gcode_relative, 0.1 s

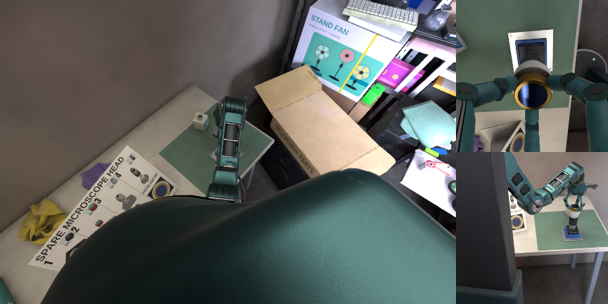R 450 -317 203, 0 1 -100, -92 38 0, 40, tips 0 -28 151, 25 15 152, -24 14 152. Base. Camera 81 -39 915, 37 -28 -89, -61 -79 0

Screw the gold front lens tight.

G91 G1 X0.0 Y-0.4 Z0.0 A-0.1 B0.2 C2.1 S27.7
M100 (thumb) 0.0 -3.1 1.0
M100 (index) 4.6 2.5 1.5
M100 (middle) -4.5 2.5 1.5
